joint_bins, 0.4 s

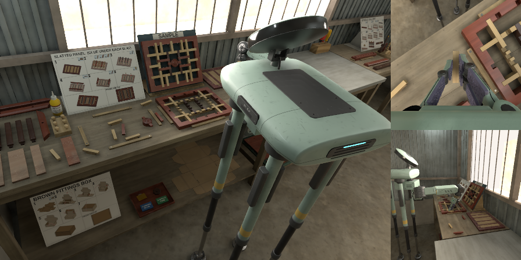R joints 78 110 -87 100 -52 107 -132, 582 -175 87, -39 16 -91, 39 92 0, 13. Torso joints 579. Base. Camera -547 612 861, 70 -34 -63, -35 -93 11

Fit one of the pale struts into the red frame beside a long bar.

110 136 140 168 137 121 128 1 128 128 128 128
